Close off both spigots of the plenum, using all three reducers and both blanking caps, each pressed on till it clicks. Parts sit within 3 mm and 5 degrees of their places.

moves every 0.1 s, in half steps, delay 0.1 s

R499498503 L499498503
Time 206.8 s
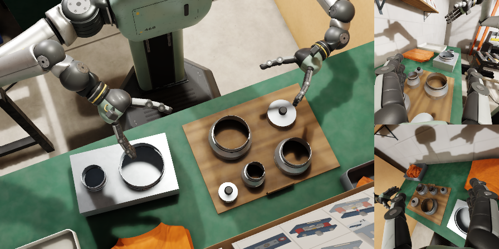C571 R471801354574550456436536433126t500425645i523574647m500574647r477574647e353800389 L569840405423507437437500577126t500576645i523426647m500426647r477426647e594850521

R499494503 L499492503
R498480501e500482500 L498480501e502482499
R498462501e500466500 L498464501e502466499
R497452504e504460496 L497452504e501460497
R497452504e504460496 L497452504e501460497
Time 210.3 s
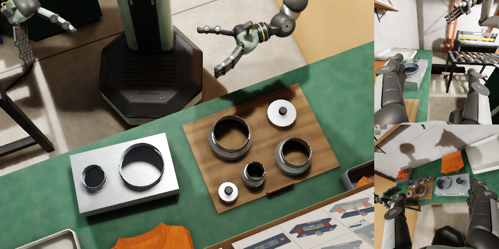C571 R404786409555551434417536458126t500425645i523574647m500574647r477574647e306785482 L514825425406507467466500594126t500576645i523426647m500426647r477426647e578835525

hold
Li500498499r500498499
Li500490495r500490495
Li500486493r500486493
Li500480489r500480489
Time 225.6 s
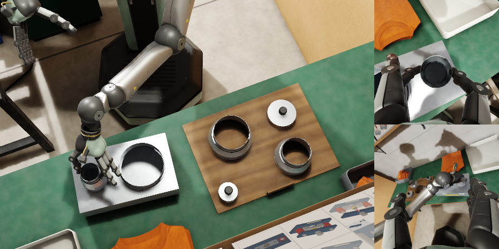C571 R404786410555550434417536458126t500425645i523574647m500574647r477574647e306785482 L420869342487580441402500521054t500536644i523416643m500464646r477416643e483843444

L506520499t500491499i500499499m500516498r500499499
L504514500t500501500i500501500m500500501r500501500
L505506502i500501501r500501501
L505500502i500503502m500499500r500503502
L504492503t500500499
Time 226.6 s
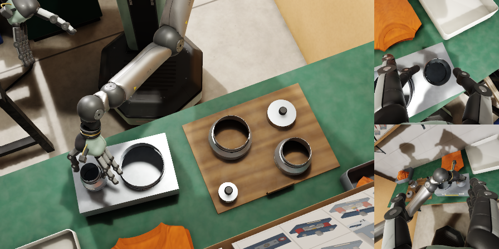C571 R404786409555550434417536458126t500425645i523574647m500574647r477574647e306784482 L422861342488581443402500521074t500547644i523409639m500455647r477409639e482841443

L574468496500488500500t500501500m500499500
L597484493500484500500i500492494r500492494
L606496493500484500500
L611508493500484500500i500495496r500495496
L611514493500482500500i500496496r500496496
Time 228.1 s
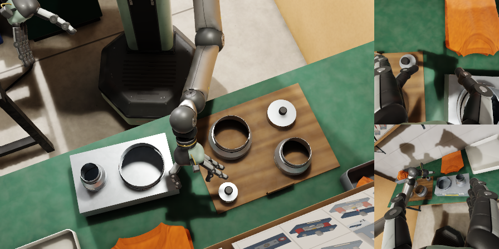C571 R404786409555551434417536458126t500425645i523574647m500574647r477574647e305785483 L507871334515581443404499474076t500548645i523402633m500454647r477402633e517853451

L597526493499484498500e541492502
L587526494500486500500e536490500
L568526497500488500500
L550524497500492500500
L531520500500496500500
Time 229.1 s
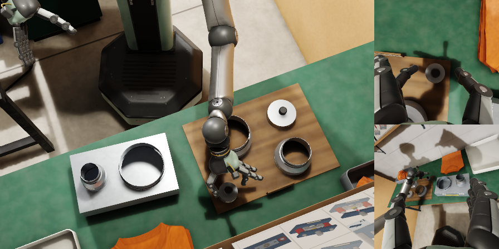C571 R404786409555551434417536458126t500425645i523574647m500574647r477574647e305785483 L530880332523581446408500461076t500548645i523402633m500454647r477402633e526852452

hold
hold
L499500503
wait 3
L500514504498500501500t500497500m500504500
L498530505t500494500m500507500
L499546507497500499500t500490500m500510500
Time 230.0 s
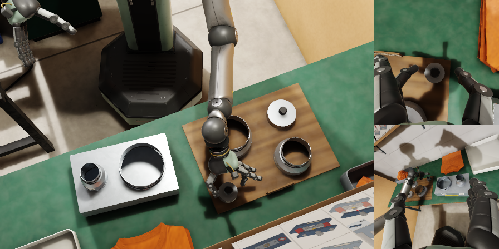C571 R404786409555551434417536458126t500425645i523574647m500574647r477574647e305785483 L529884333523581445408500461072t500546645i523402633m500457647r477402633e526853453

L500550504495500498500t500490500m500511500
L500544504t500490500m500505500
L502530504t500496500m500505500
L499516503m500501500
L499510503t500494499i500497497m500512498r500497497
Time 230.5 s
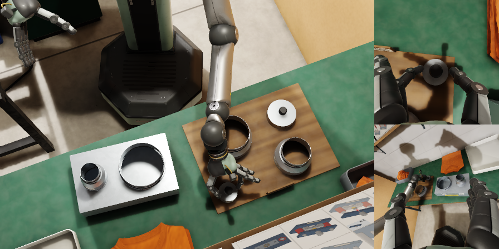C571 R404786409555551434417536458126t500425645i523574647m500574647r477574647e305785483 L529895333524579444408500461052t500536645i523402633m500467647r477402633e526855456

Lt500498500i500496496m500501500r500496496
Lt500495499m500506499
Lt500499500i500493494m500496501r500493494
Lt500500499
Lt500499500i500496496m500500501r500496496
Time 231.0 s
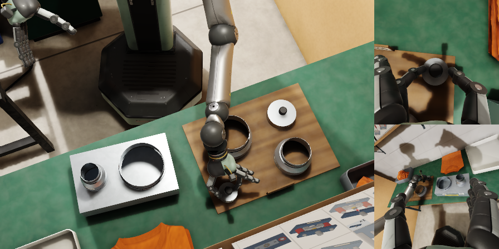C571 R404786409555551434417536458126t500425645i523574647m500574647r477574647e305785483 L529895333524579444408500461045t500533645i523399630m500470646r477399630e526855456

Lt500495500m500506500
Lt500492500m500510500
Lt500489500m500512500
Lt500489500m500511500
Lm500501500
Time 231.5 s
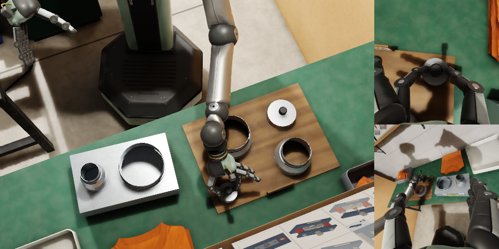C571 R404786409555551434417536458126t500425645i523574647m500574647r477574647e305785483 L529895333524579444408500461026t500524645i523398629m500480647r477398629e526855456

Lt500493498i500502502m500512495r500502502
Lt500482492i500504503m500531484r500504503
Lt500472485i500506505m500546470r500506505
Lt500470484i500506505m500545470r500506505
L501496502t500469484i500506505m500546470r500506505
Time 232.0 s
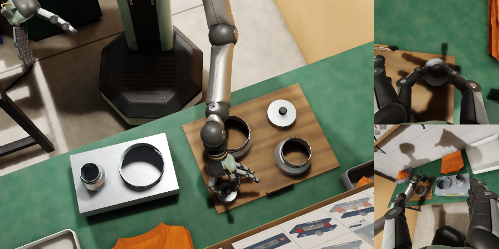C571 R404786409555551434417536458126t500425645i523574647m500574647r477574647e305785483 L529895333524579444408500461020t500520644i523403633m500482646r477403633e526855456

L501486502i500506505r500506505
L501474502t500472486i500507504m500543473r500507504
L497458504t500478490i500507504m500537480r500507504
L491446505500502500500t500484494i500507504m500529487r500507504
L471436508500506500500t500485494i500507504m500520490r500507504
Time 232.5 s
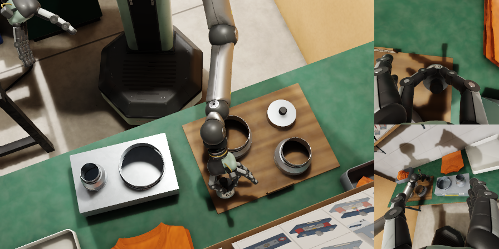C571 R404786409555551434417536458126t500425645i523574647m500574647r477574647e305785483 L529888333523579443408499461000t500512641i523412639m500500638r477412639e526855456

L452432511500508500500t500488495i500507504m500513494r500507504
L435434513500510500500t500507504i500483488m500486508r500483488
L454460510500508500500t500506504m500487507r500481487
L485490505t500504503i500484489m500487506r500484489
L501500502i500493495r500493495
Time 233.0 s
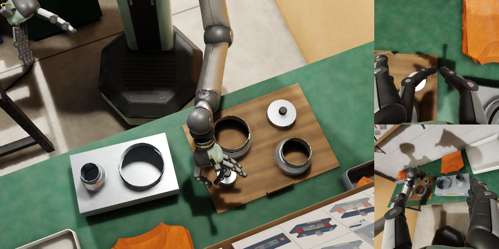C571 R404786409555550434417536458126t500425645i523574647m500574647r477574647e305785483 L517875335520579442405500468010t500516644i523399631m500489646r477400631e522855454

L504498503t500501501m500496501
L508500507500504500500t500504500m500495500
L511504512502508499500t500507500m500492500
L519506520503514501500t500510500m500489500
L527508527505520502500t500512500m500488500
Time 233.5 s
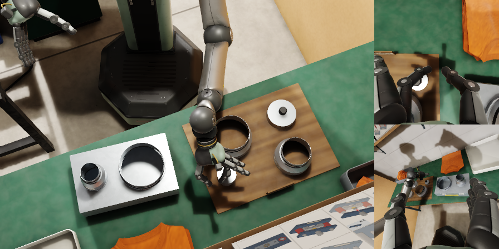C571 R404786409555551434417536458126t500425645i523574647m500574647r477574647e305785483 L519875337516580442404500474024t500522645i523398630m500480647r477399630e521857457

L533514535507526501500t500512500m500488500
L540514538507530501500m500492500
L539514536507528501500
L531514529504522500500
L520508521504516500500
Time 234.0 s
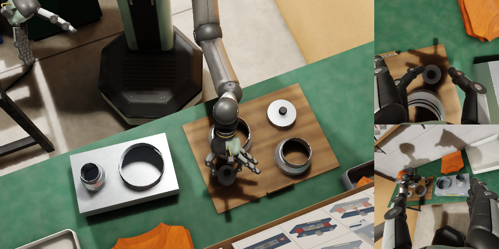C571 R404786409555551434417536458126t500425645i523574647m500574647r477574647e305785483 L527880346501583444400500498047t500533645i523399630m500468647r477399630e512862461

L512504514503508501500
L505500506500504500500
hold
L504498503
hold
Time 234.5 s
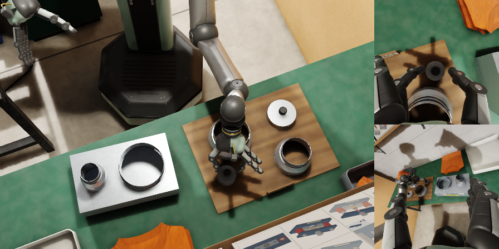C571 R404786409555551434417536458126t500425645i523574647m500574647r477574647e305785483 L529880348498584445400500503048t500534645i523399630m500468647r477399630e510862461

L501498502
hold
L501498502
L501510502
L501526502502500499500
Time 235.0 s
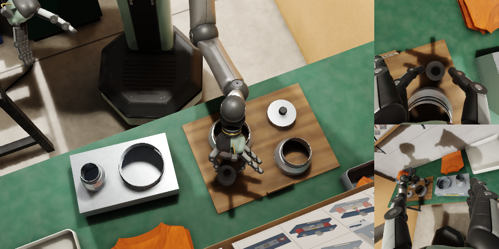C571 R404786409555551434417536458126t500425645i523574647m500574647r477574647e305785483 L529881348498584445400500503048t500534645i523399630m500468647r477399630e510862461

L502542504
L503550501
L501546502
L501534502
L501520502
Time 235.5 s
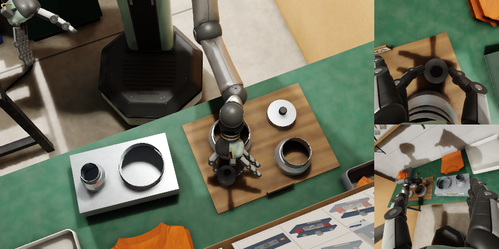C571 R404786409555551434417536458126t500425645i523574647m500574647r477574647e305785483 L529893348499584446400500503048t500534645i523399630m500468647r477399630e514864464

L502512504
L502506504
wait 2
Lt500499500m500501500
Lt500496500m500504500
Lt500492500m500508500
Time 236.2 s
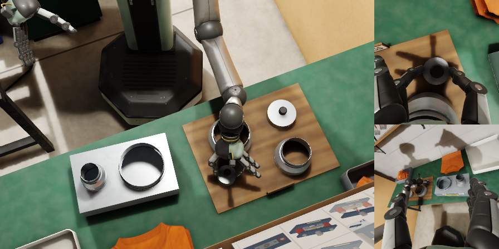C571 R404786409555551434417536458126t500425645i523574647m500574647r477574647e305785483 L529895348499584446400500503046t500533645i523399630m500469647r477399630e514864465

Lt500489500m500511500
Lt500488500m500512500
Lt500490500
Lt500489497i500501500m500516495r500501500
Lt500479491i500503502m500532484r500503502
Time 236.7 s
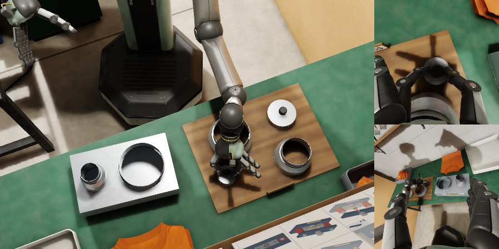C571 R404786409555551434417536458126t500425645i523574647m500574647r477574647e305785483 L529895348499584446400500503024t500521645i523399631m500480647r477399631e514864465

Lt500469483i500505504m500545470r500505504
L501490502t500469483i500506504m500545469r500505504
L501478502t500468483i500504503m500547469r500504503
L498462501i500503502r500503502
L496450502t500469484r500502502
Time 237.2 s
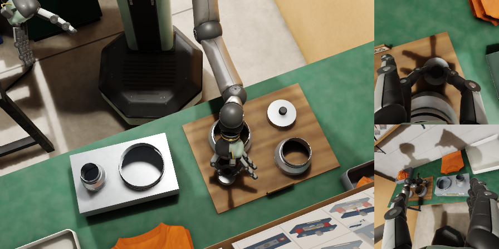C571 R404786409555551434417536458126t500425645i523574647m500574647r477574647e305785483 L529891348499584446400500503020t500519644i523411640m500481646r477410639e513864464

L481438503500502500500i500500499
L461428502
L441430503500504500500i500498499r500501500
L423432503r500502501
L412440504500504500500r500504502
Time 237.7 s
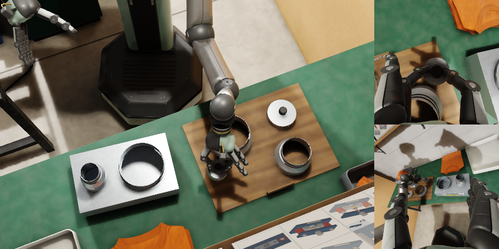C571 R404786409555551434417536458126t500425645i523574647m500574647r477574647e305785483 L518875348498584446400500505020t500519644i523415642m500481646r477412640e507862460

L408446504501506502500r500505503
L408454504501506502500
L405458503500506500500r500504502
L402458505500506500500
L403460504501506502500
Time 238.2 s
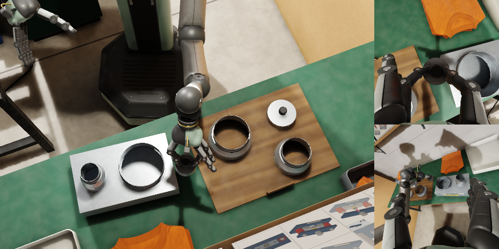C571 R404786409555551434417536458126t500425645i523574647m500574647r477574647e305785483 L489860349495584446401500510020t500519644i523412641m500481646r477418644e498858456

L401462503500506500500m500547468r500502501
L402464505500506500500e469474475
L402464505501506502500
L401464503501506502500
L401464503498506501500
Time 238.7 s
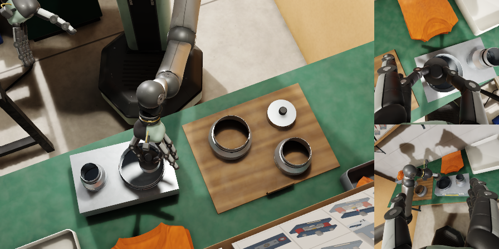C571 R404786409555551434417536458126t500425645i523574647m500574647r477574647e305784482 L461851349492584447401500515020t500519644i523412641m500481646r477420644e490851450

L402466505498506501500
L406472505501506502500
L415478505500506500500
L430488504
L444496504498504501500
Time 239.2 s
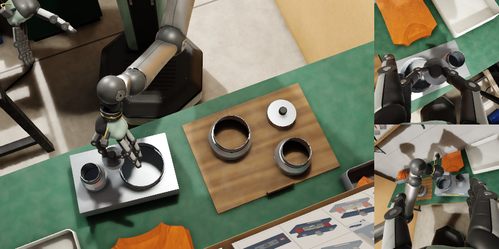C571 R404786409555551434417536458126t500425645i523574647m500574647r477574647e306784482 L436845349490584447402501520020t500519644i523412641m500481646r477420645e482843445

L463502503
L482508505501502502500
L497508504
L501504502
hold
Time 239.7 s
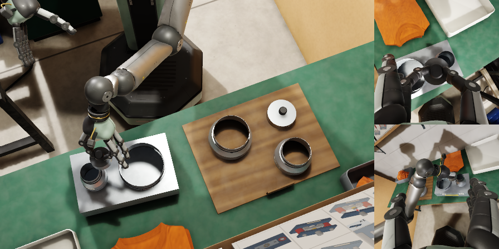C571 R404786409555551434417536458126t500425645i523574647m500574647r477574647e306784482 L430847350488584447402500521020t500519644i523412641m500481646r477420645e481843445

hold
hold
hold
L504498503
L506498504
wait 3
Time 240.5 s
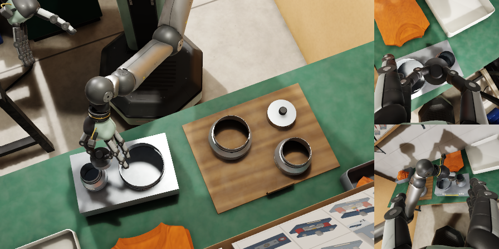C571 R404786409555551434417536458126t500425645i523574647m500574647r477574647e306784482 L431847350488584447402500521020t500519644i523412641m500481646r477420645e481843445

L489500492
L472500480
L464502473
L461506472
L469510480
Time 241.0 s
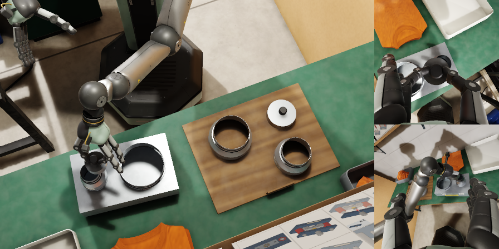C571 R404786409555551434417536458126t500425645i523574647m500574647r477574647e306784482 L424848344489584448402500521020t500519644i523412641m500481646r477420645e478836441

L481514489
L493520495
L500524500
L504526503
L504526503
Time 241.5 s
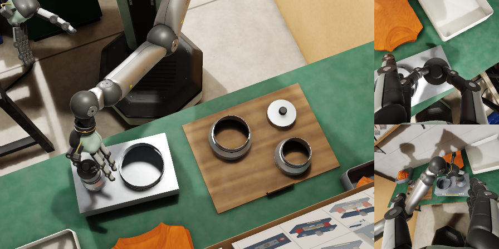C571 R404786409555551434417536458126t500425645i523574647m500574647r477574647e306784482 L420854342489584448402500521020t500519644i523412641m500481646r477420645e478836440

L502526504
L502528504e508502498
L502530504
L503526501
L504528500
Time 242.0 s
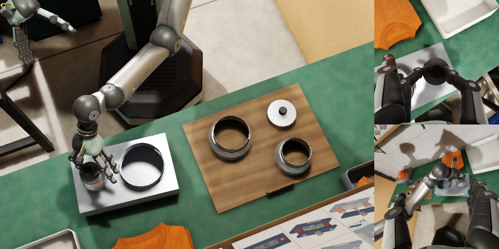C571 R404786409555550434417536458126t500425645i523574647m500574647r477574647e306784482 L420860342488584447402500521020t500519644i523412641m500481646r477420645e480837441

L504534500
L504534500t500469483m500546470r500501500
hold
L506534499
L506534499r500501500
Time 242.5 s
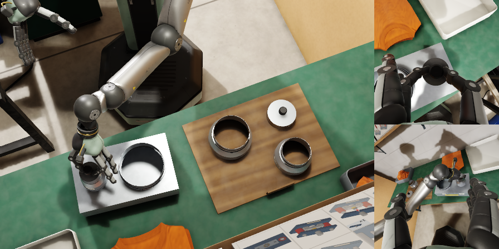C571 R404786410555550434417536458126t500425645i523574647m500574647r477574647e306785482 L420861342488583446402500522020t500518643i523412641m500481645r477421645e480837441

L506532499t500476489m500538480
L506526499t500492497m500514496
L506520499t500501500m500501500r500499500
L507512501m500500501
L505502502t500501500
L505498502m500499500
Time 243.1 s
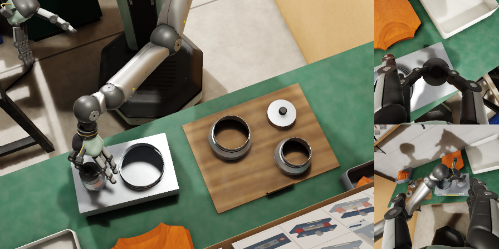C571 R404786409555551434417536458126t500425645i523574647m500574647r477574647e306785482 L420861342488584447402500522023t500521643i523412641m500480646r477421645e480837441

L505494502t500502500m500497500
L504484503t500507500i500495497m500492500r500493496
L504472503t500513501i500491493m500489500r500486492
L510458506t500517501i500492494m500488501r500485491
L519452511500498500500t500515501i500492494m500488500r500485490
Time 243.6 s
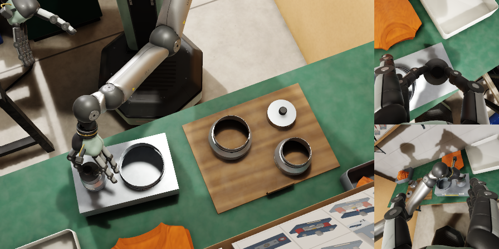C571 R404786409555551434417536458126t500425645i523574647m500574647r477574647e306784482 L421857342488584447402500521040t500529644i523407637m500471646r477412640e479836441

L545458518500494500500t500513500i500492494m500488500r500489492
L572472526500490500500t500511500m500488500r500492494
L593490533500486500500t500512500m500488500r500496496
L601502536500484500500t500512500i500497497m500488500r500498498
L604510537499484498500t500513500m500488500r500498498
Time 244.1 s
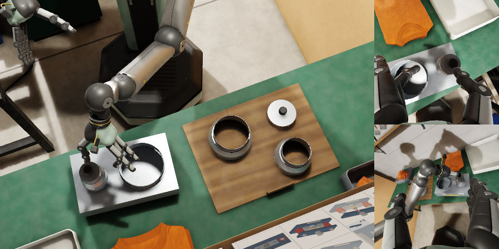C571 R404786409555550434417536458126t500425645i523574647m500574647r477574647e306784482 L437850348493584446401500513075t500547645i523400631m500454647r477400631e487846446

L602514538499484498500t500513500m500488500r500497498
L601518536500482500500t500513500i500497497m500488500r500496496
L600520534500482500500t500514500m500488500r500497498e540536534
L601522536502482499500t500513500m500488500e539536536
L599522537502484499500t500512500m500488500e541532537
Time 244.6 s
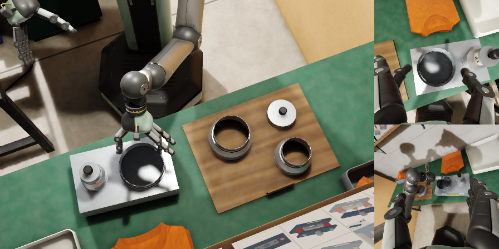C571 R404786409555551434417536458126t500425645i523574647m500574647r477574647e306784482 L462854356501583445400500499107t500563645i523400631m500438647r477398629e497856454

L602522538500482500500t500507500e545532540
L599520537499482498500t500505500e542526539
L599520535499482498500e542524539
L599520535500482500500
L599522537500480500500
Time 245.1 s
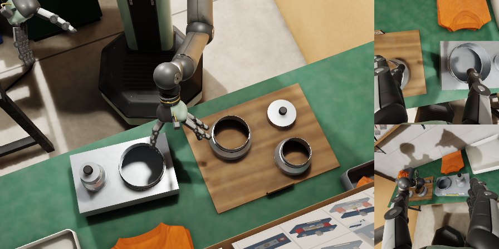C571 R404786409555550434417536458126t500425645i523574647m500574647r477574647e305785482 L492861367511583446402500481126t500575645i523400631m500426647r477398630e510866468

L599524537500480500500
L598524533500480500500
L599526535499480498500
L591528533499482498500
L580528529500484500500
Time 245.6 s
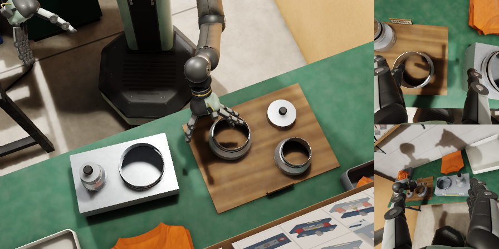C571 R404786409555551434417536458126t500425645i523574647m500574647r477574647e305785483 L519868377521583448407500463126t500576645i523400631m500426647r477398630e521870481

L563524522500488500500
L545522518500490500500
L529520512
L515514508499496498500
L506508504
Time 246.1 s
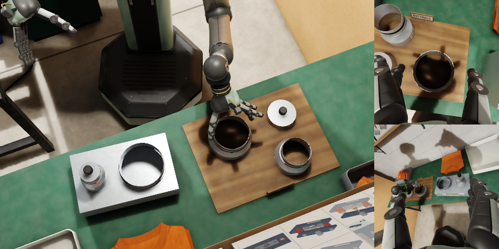C571 R404786409555551434417536458126t500425645i523574647m500574647r477574647e306785482 L532874381525583450411500455126t500576645i523400631m500426647r477398630e524872487

L501504502
L501500502
hold
hold
hold
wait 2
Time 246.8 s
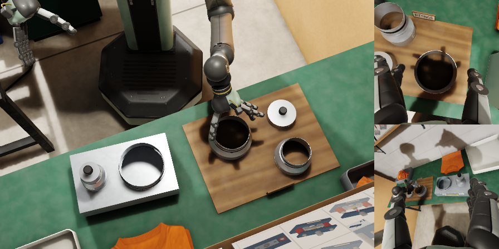C571 R404786409555551434417536458126t500425645i523574647m500574647r477574647e306785482 L533875382526583450411500454126t500576645i523400631m500426647r477398630e526872488

L498500501
hold
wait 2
L501514502
L499532503
L499544503
